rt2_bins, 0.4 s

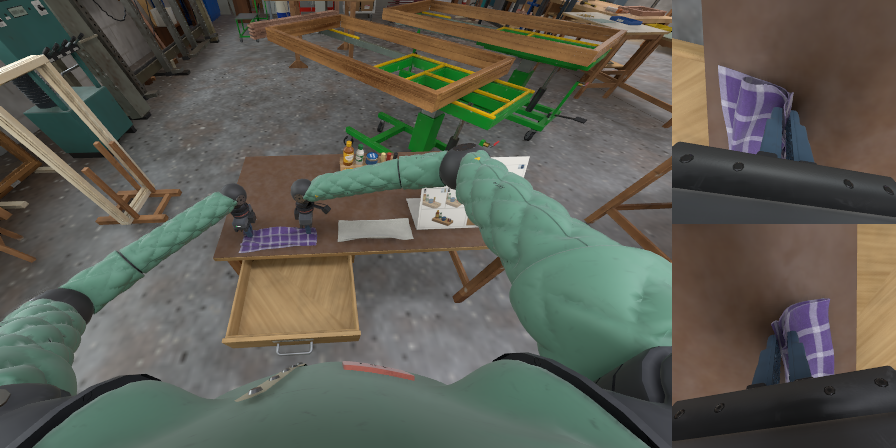R 713 87 874, -8 0 -100, -100 1 8, 10. L 712 336 863, -8 0 -100, 100 -1 -8, 7. Base. Head -3 52. Camera 142 1 1640, 61 -3 -79, -5 -100 0

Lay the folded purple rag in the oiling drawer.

0 128 128 171 128 118 128 241 127 127 176 128 118 128 250 128 128 128 128 128
